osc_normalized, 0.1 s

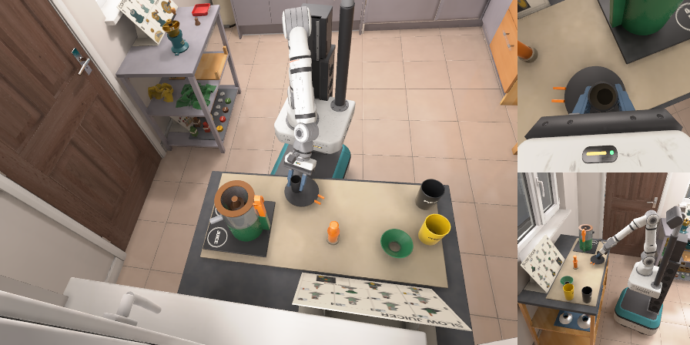R 500 133 74, 54 -4 -84, -7 -100 0, 41. Camera 1062 407 1153, -44 -34 -83, -39 91 -16

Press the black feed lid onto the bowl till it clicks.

[-0.002, 0.003, 0.085, 0.000, 0.000, 0.000, 0.43]
